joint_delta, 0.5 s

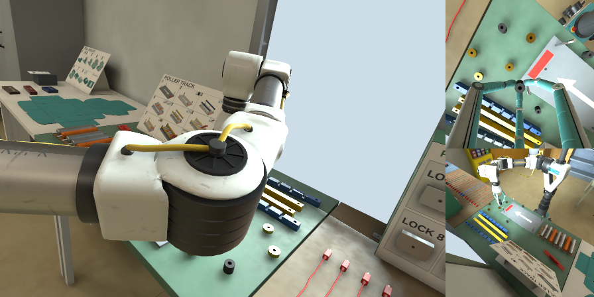R joints 94 39 -75 79 -94 104 114, 617 -180 111, 0 0 -100, -26 97 0, 18, tips 0 -15 199, 13 8 199, -13 7 199. Torso joints 280. Base. Camera 233 -589 453, 62 69 -38, 78 -61 16

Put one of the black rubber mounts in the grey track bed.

R528461461486526482532485t500509497i486492495m515494495 T501 B500500500
